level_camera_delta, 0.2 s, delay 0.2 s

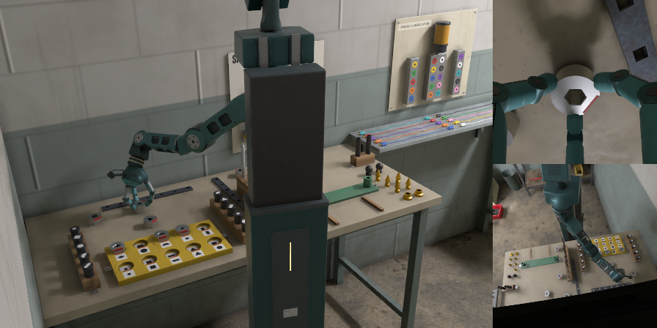R -445 954 1753, 0 100 1, 55 -1 84, 43, tips 0 -29 152, 26 15 152, -27 16 152. Base. Camera 990, -1 42 91, 100 3 0

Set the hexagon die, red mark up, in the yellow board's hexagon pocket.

R509475509520459509485t500525488i470482483m531482482 B500500500
